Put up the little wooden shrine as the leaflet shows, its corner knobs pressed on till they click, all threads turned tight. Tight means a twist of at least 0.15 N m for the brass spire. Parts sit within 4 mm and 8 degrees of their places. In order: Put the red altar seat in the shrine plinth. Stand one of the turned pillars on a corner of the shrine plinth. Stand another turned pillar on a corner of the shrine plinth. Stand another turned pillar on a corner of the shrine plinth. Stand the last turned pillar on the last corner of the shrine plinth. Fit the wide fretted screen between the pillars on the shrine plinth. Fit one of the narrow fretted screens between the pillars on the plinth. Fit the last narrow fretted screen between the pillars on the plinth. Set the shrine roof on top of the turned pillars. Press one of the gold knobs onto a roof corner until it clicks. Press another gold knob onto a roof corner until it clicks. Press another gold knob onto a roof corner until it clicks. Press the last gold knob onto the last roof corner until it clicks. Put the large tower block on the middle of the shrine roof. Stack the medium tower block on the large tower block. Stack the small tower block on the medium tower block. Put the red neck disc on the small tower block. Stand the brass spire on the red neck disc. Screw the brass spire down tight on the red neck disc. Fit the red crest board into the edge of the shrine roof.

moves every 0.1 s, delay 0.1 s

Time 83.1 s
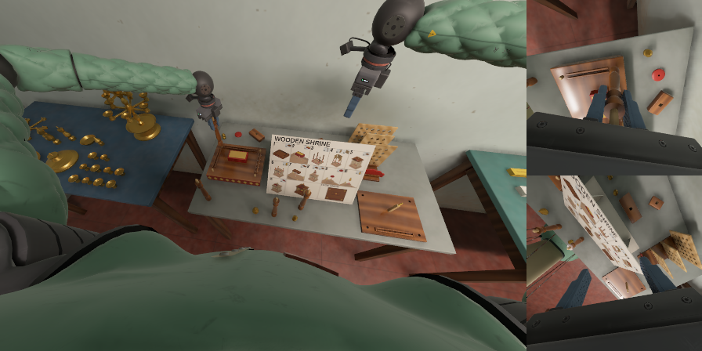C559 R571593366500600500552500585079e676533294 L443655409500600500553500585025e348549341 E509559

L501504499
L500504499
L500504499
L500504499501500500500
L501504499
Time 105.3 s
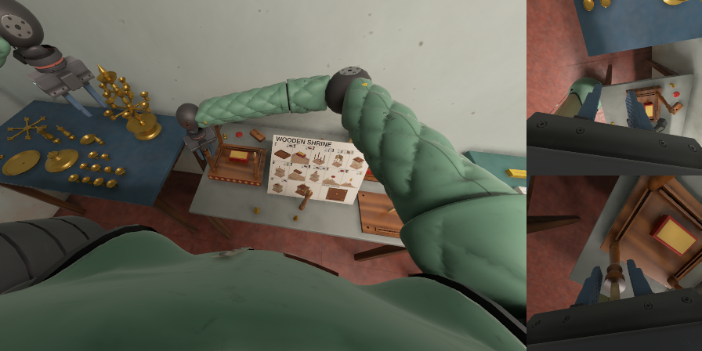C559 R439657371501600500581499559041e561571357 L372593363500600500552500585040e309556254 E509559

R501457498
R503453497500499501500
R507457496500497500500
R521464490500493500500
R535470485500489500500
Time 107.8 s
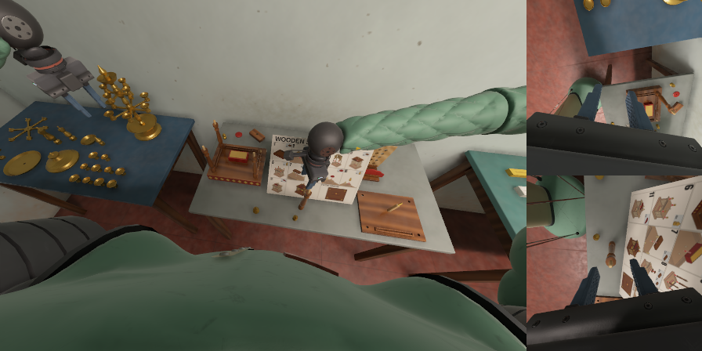C559 R543642327499600500482500598050e662551316 L370593364500600500552500585040e308557255 E509559

R511523495
R504516498
R501508499
hold
hold
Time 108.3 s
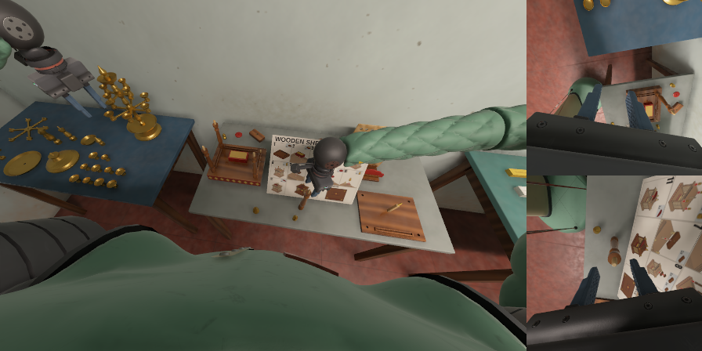C559 R547652325499600500477500597050e666557311 L370594364500600500552500585040e308557255 E509559

hold
R501504498
R500512499
R500524499500500499500
R501532499e491518508
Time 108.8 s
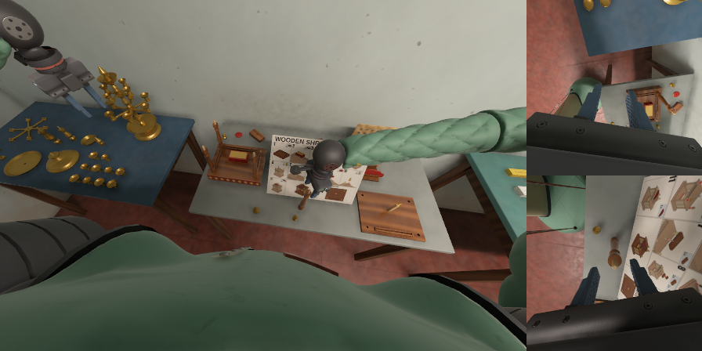C559 R547656325499600500477500597050e666559311 L370593364500600500552500585040e308557255 E509559

R501534499e492517507
R501530499
R500521498
R501514498
R501505499
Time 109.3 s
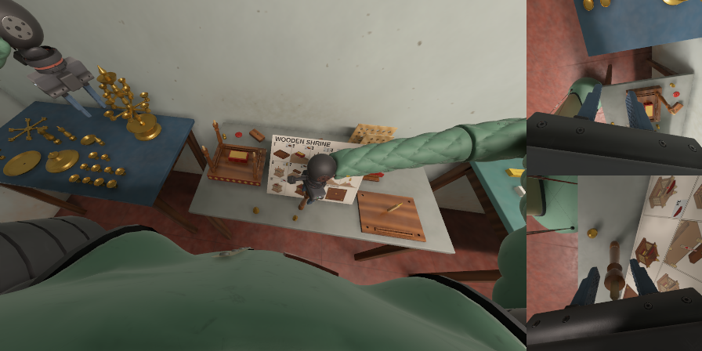C559 R547671325500600500477500597050e663568313 L370593364500600500552500585040e308557255 E509559

hold
hold
R501499499500500500460
R501499499500500500460
R501499499500500500460
R501499499500500500460
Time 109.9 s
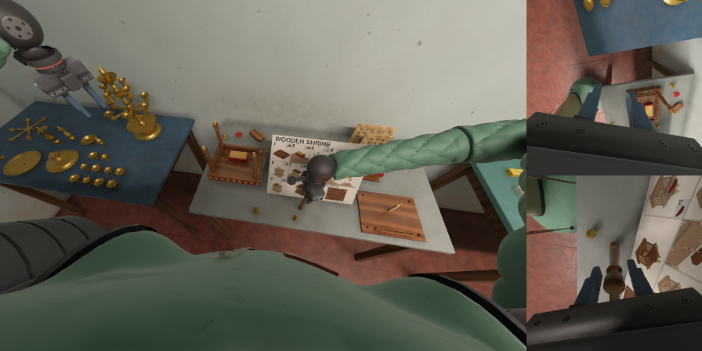C559 R547672325500600500477500597025e663569313 L370593364500600500552500585040e308557255 E509559

R501499499500500500475
hold
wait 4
R501491498
R500481499
R499466501
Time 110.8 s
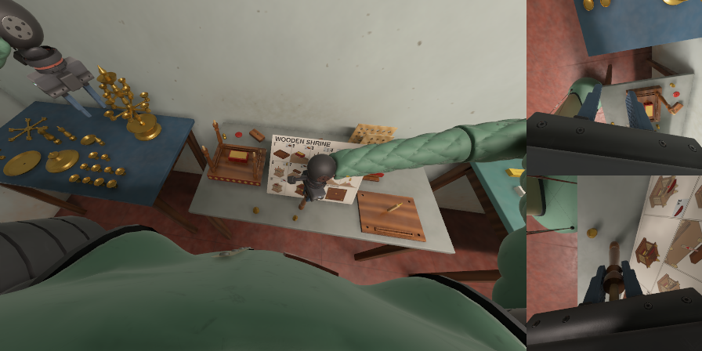C559 R547668325500600500477500597025e663567313 L370593364500600500552500585040e308557255 E509559

R498454503e502472503
R496445506e500465505
R494442509e496464507
R491444514e494466509
R488445519e490468511
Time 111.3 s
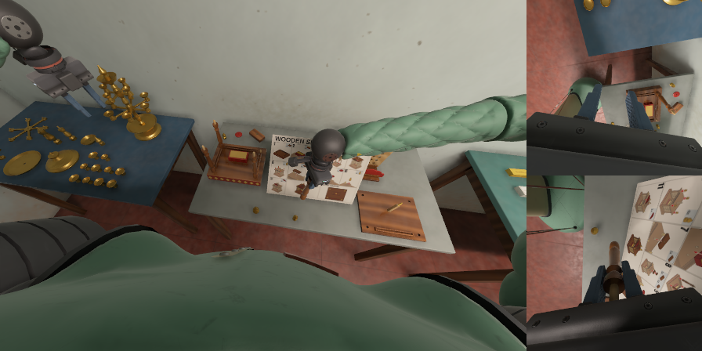C559 R544641330500600500477500597025e664549314 L370593364500600500552500585040e308557255 E509559

R485448523e487468514
R483451527e484471516
R480454531e479473519
R478458534
R477462537
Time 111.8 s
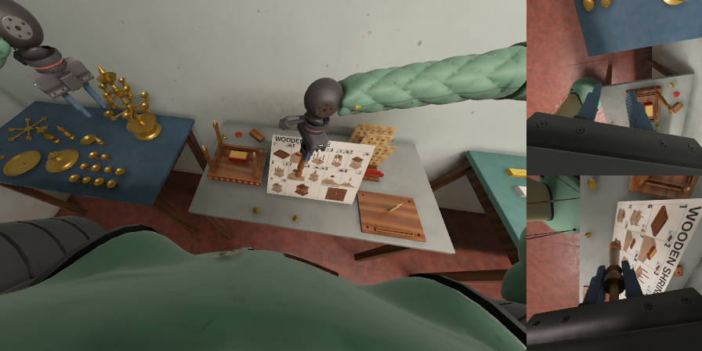C559 R534617345500600499477501597025e655535322 L370593364500600500552500585040e308557255 E509559

R476466539
R475471540
R473474542e465488525
R471477545e462489526
R471482546e460493526
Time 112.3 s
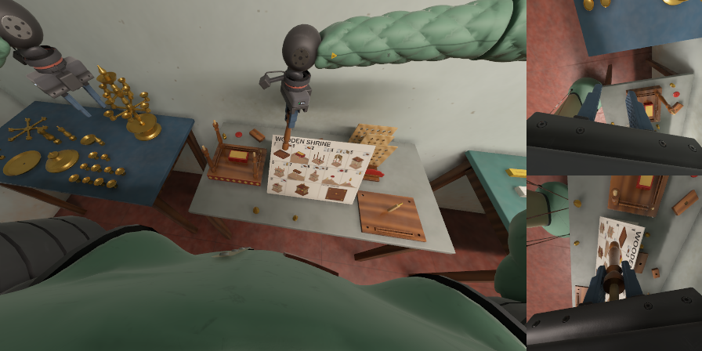C559 R520602367500600499477501597025e640527333 L370593364500600500552500585040e308557254 E509559

R471488546
R471492546
R470498546
R471505546
R476516539
